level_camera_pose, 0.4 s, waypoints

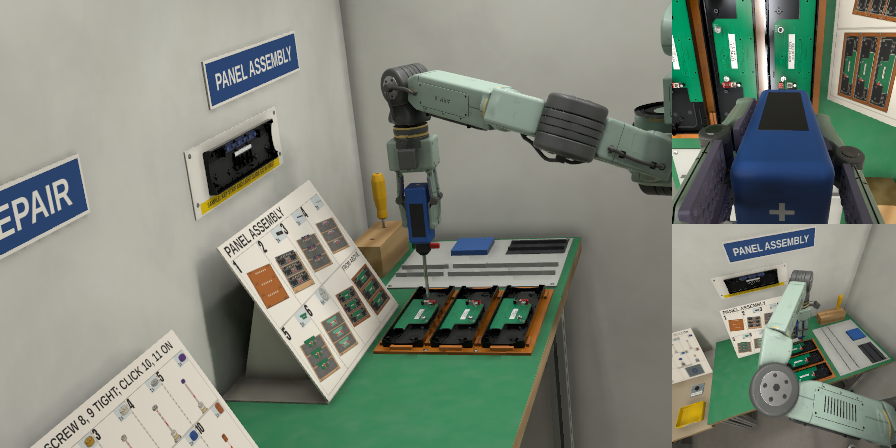R 91 504 1813, 0 100 -1, -95 0 32, 41. Base. Camera 694, -3 27 96, 99 13 0
R523626703500600499405500532041 B500500500

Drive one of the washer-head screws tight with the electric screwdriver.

R523627703500600499405500533032 B499500500
